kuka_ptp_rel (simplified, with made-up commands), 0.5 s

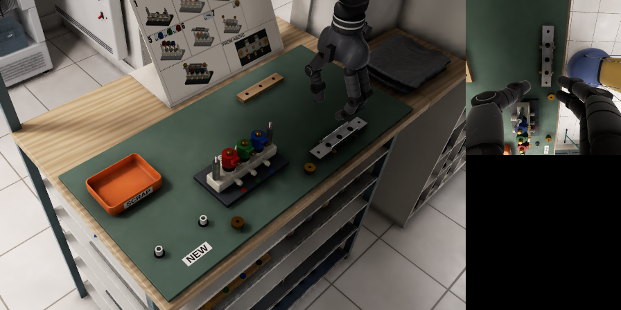R joints 125 40 -120 121 -72 22 -6, 641 -212 142, -4 0 -100, -99 13 4, 48, tips 0 -36 177, 15 35 178, -15 35 178. Torso joints 605. Base. Camera 298 534 785, 44 -54 -72, -75 -66 4

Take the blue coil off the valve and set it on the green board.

PTP_REL {A1 -2.66, A2 -10.70, A3 3.26, A4 -8.84, A5 1.01, A6 2.71, A7 8.62}
GRIP(48.0)
